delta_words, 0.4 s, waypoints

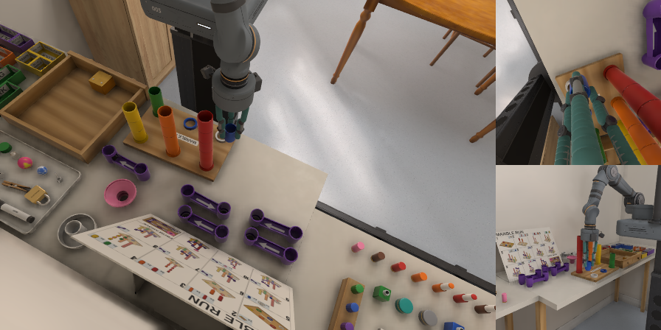R 23 689 495, 1 100 -1, 1 -1 -100, 34. Base. Camera 791, 9 87 49, 99 -11 0

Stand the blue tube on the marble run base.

R left 79 down 1 away 51 cw 2 close 6 B500500500
